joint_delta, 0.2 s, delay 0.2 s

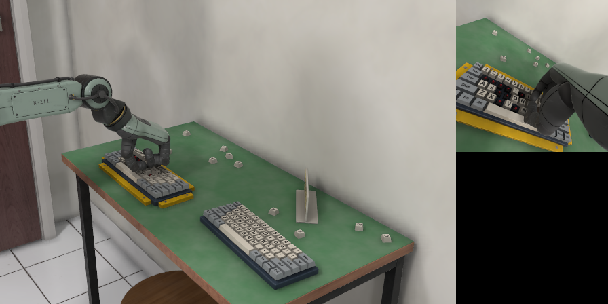R joints -38 -13 99 -8 -48 18, 406 256 30, 0 7 -100, 91 41 3, 0, tips 23 45 128, 25 66 130, 8 53 86, -13 49 77. Torso joints 786. Base. Camera 506 -1043 650, 6 91 -41, 100 -7 1

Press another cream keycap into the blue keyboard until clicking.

R460503479405507591500t499505501i500497501m500500503r500499503 B500500500
